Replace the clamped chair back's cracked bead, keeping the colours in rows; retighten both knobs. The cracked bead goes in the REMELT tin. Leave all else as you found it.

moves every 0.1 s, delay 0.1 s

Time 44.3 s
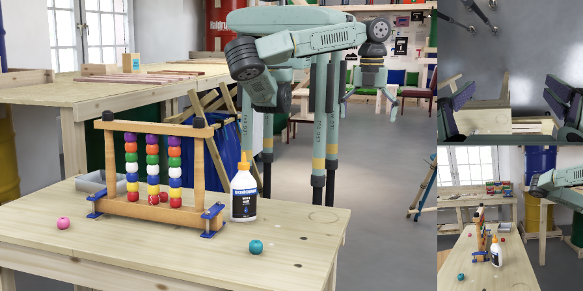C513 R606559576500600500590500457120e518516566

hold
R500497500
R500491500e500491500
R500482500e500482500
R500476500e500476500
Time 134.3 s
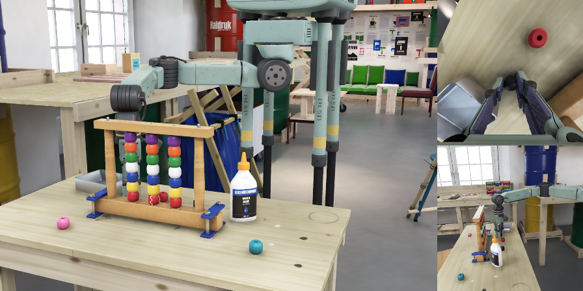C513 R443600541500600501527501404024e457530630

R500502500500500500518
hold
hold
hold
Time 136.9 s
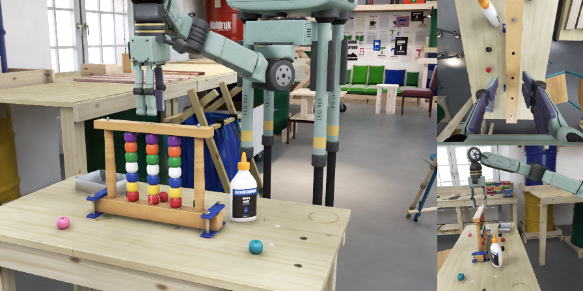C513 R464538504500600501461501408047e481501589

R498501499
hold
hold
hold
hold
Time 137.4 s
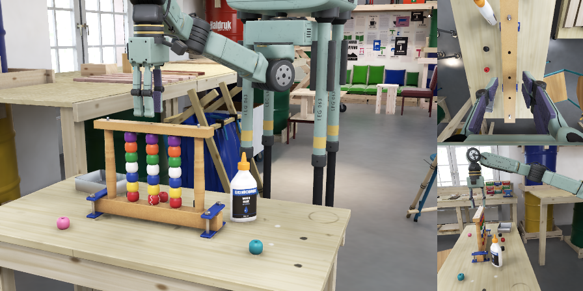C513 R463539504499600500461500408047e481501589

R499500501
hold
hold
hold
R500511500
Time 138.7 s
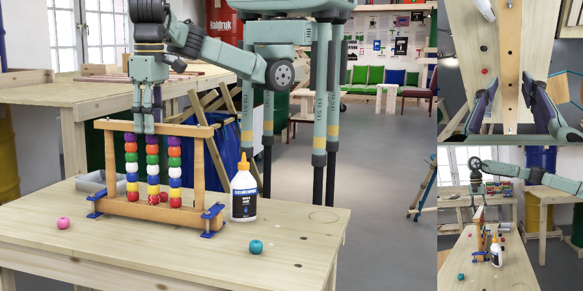C513 R463548504499600500461500408047e477504592

R500500500500500500460
R501500500500500500460
hold
hold
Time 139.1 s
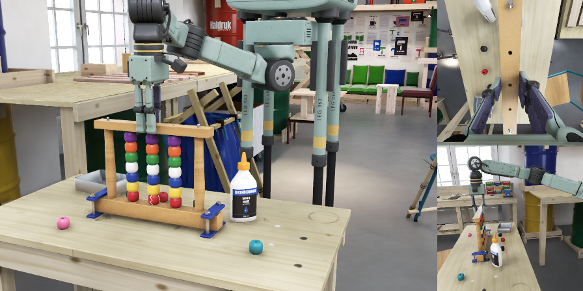C513 R463548504500600500461500408031e477505592

hold
hold
hold
hold
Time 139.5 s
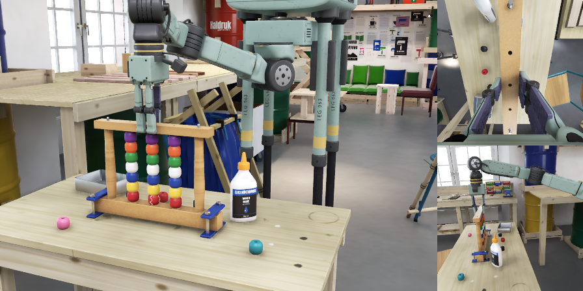C513 R463548504500600500461500408031e477505592

R500492500
R500485500
R500479500
R501481503
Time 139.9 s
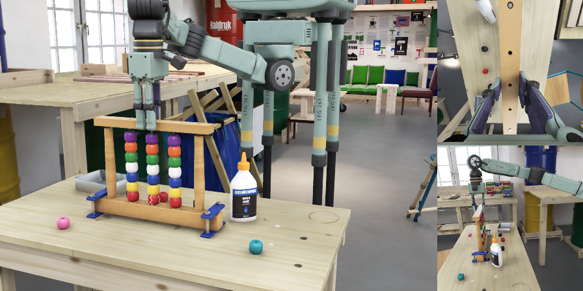C513 R463544504501600500461501408030e479503591

R506484514
R512492529
R516508540
R517526544
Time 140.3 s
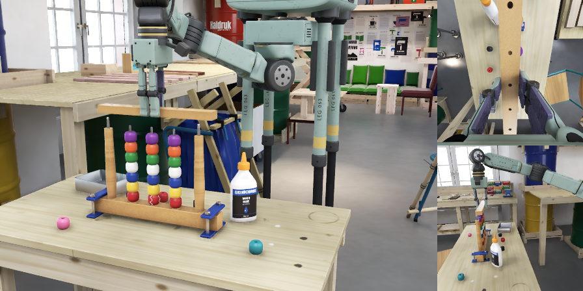C513 R467539512499600500461500408030e473499603

R517538543501500499500
R517542542
R517542542
R517543542
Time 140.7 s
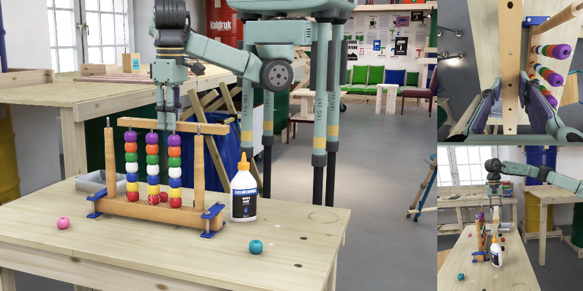C513 R474555530499600500461500408030e463504621

R516547539
R513549532
R509555523
R505557513
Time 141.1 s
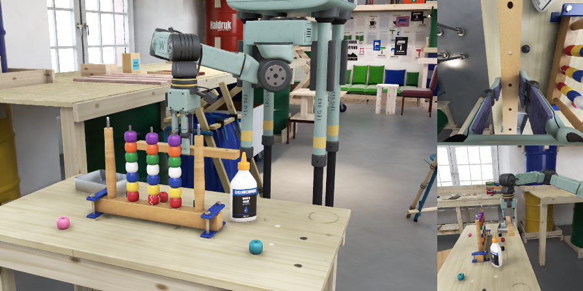C513 R480575545500600500461500408030e459512633

R502555505
R501550502
R501536500
R500522500
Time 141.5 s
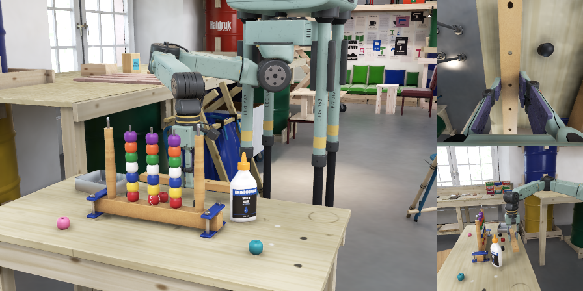C513 R481598547500600501461501408030e457522632

R499509500
R500503500
hold
hold
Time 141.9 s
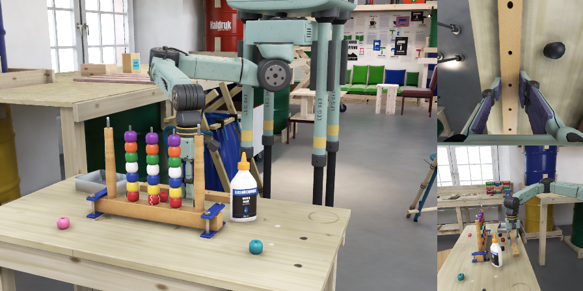C513 R481600547500600501461501408030e457523632

R500503500500500500516
hold
hold
hold
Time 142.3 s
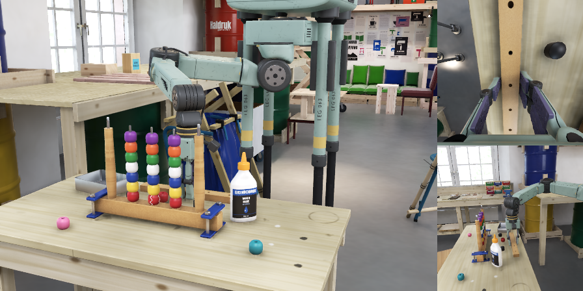C513 R481601547500600501461500408045e457523632

hold
hold
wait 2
R500489500500499500500
R499475499501494502490
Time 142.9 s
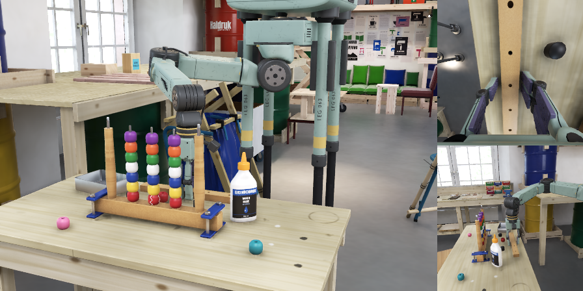C513 R481601547500600501461501408046e457522632

R496461492502480507492
R493456485502466512500
R489457475501458515500
R486458467499455516500
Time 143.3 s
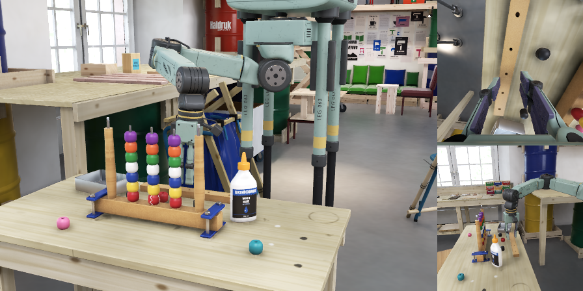C513 R479585543488599500494500400039e460511627

R485459463496454516500
R485461463494455515500
R485461462491454514500
R485463462489456512500
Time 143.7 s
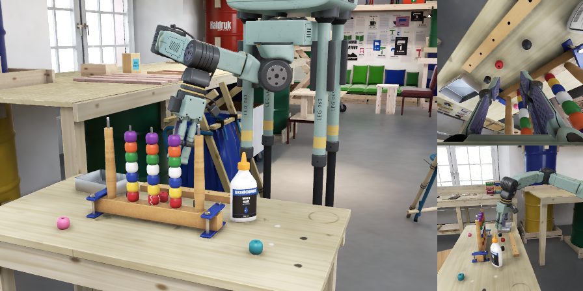C513 R473568528472594481556500417039e462505626

R483470457488459510500
R482481454490466507500
R485496461493480504500
R490506474497492501461
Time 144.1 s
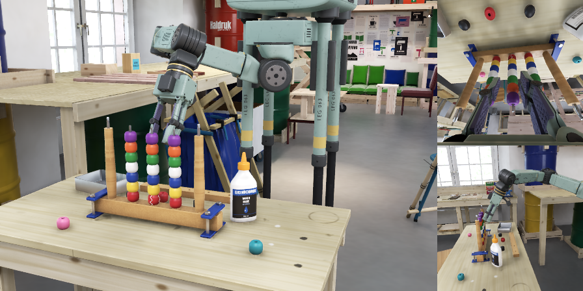C513 R465557510478586454591501458039e461509626

R495506487
hold
R500501500
hold
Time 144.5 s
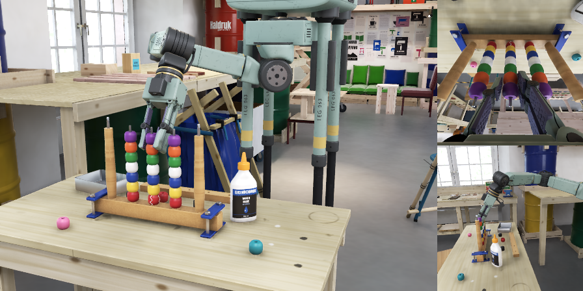C513 R463559505479585452592500461027e461511624

hold
hold
hold
hold
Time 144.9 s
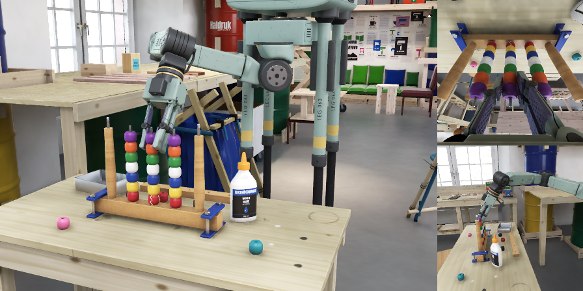C513 R463559505479585452592500461026e461511624

hold
R500486500
R500470500
R500456500
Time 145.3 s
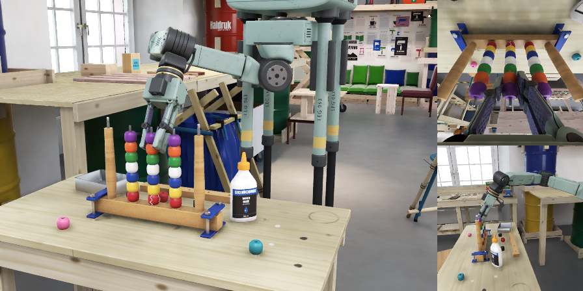C513 R463555505479585452592500461026e461508624

R500457501
R502477510
R504502522
R505524531
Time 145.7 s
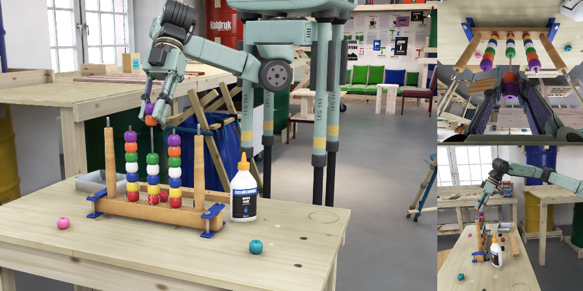C513 R464542508479585452592501461026e462503627

R505537532
R504547521
R502553509
R500556502
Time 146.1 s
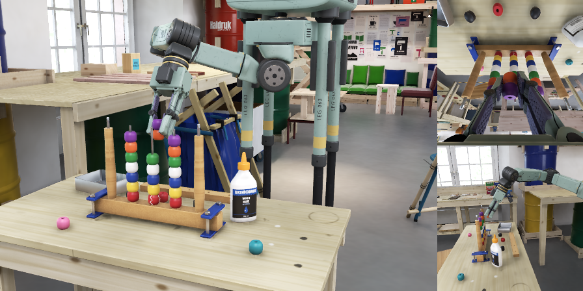C513 R466559518479585452592500461026e459511636

R500556501500500500500e494530499
R500555500
R501555500
R500550501
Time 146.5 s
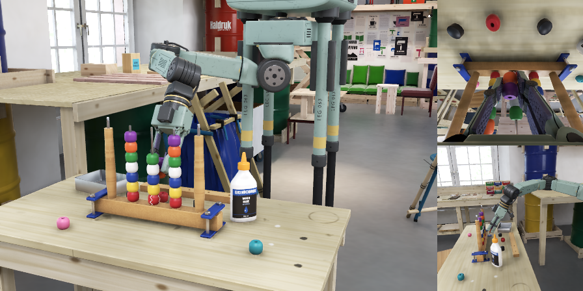C513 R466582518479585452592500461026e457523635

R500543501
R500529500
R500517500
R500508501
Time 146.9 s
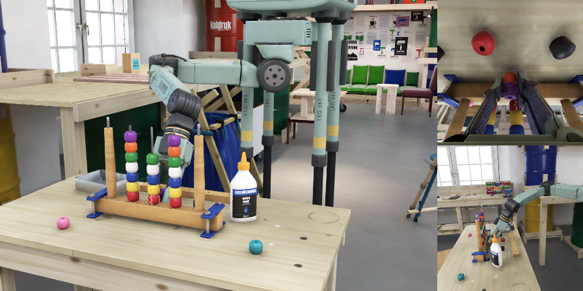C513 R466598519479585452592500461026e456530634

R500504501
hold
hold
R500504500501500500514
hold
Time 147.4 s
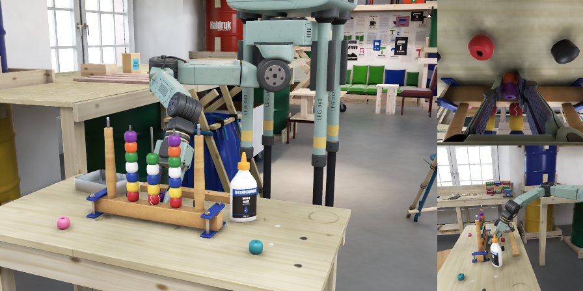C513 R466598519479585451592500461026e456530635

hold
hold
hold
hold
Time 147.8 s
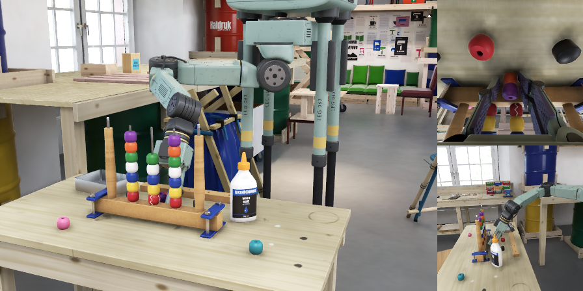C513 R466599518480585451592500461039e456530634

hold
hold
R500489500
R500473499501500500497
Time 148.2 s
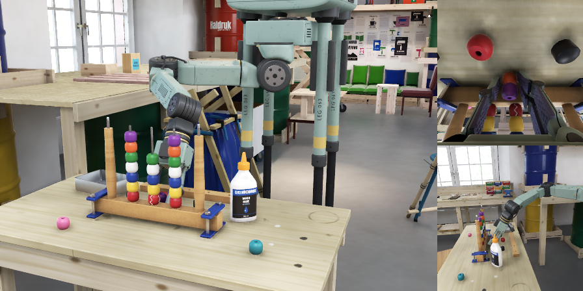C513 R466598519480585452592500461039e456529634

R501453495e502477497
R502444491
R500444482
R497453475
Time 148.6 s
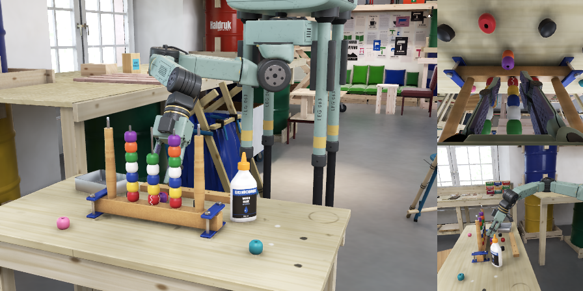C513 R466577515480585452592500461038e458519632

R494474473
R491492476499500501462
R493503486
hold
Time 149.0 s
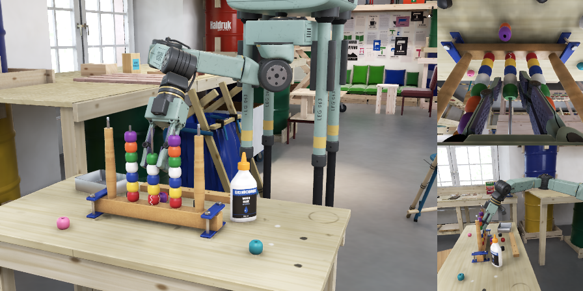C513 R463571505479585452592500461028e459516624

R500500499500500500500
hold
hold
hold
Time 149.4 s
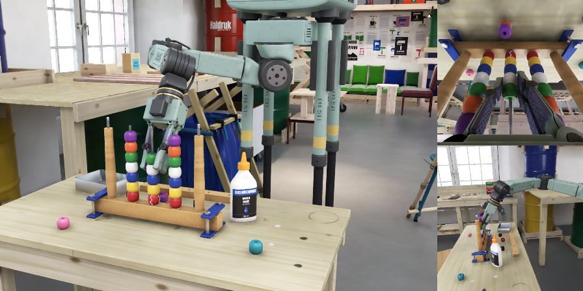C513 R463571505479585452592500461026e459516624

hold
hold
hold
R500490500
R500479500
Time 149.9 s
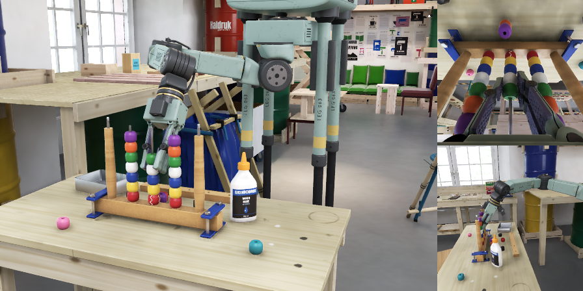C513 R463570505479585452592500461026e460516624

R500468500
R500463500
R500459500
R500459500
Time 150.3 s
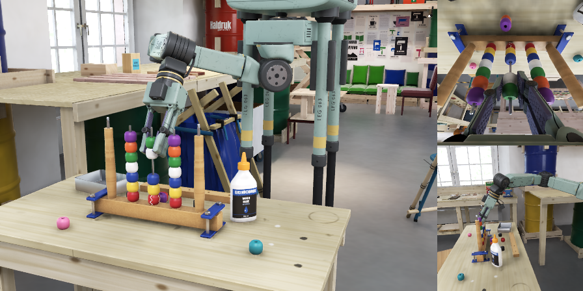C513 R463557505479585452592500461026e461509624

R500462499
R501467501
R509483509
R519502519
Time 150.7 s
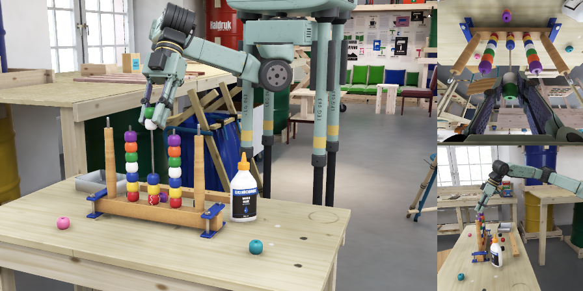C513 R464542506479585452592500461026e463503624

R529520525e495504519
R534531525e494508516
R532542510
R527550495
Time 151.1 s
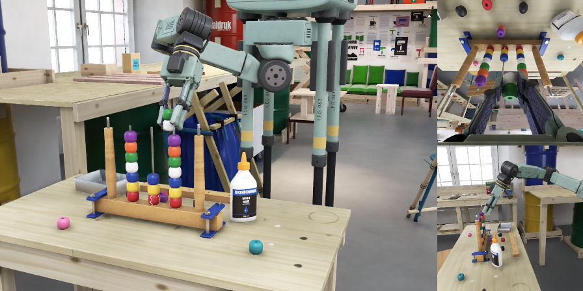C513 R476551515479585451592501461026e461505630

R517556490
R508558494
R502560499
R500559500
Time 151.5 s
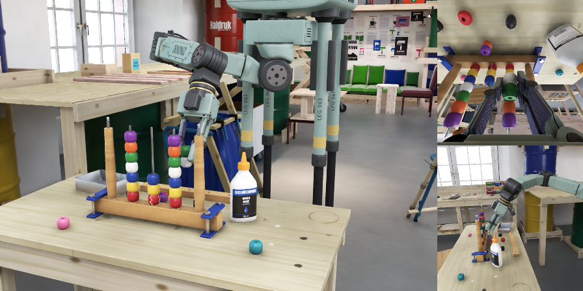C513 R482574512479585452592501461026e460515624

R500555500
R500548500e498529495
R500534501
R499521501
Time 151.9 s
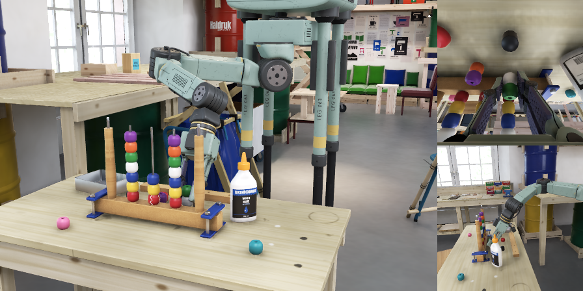C513 R482596512479585452592500461026e459526622

R500508501
hold
hold
R500505501501500500514
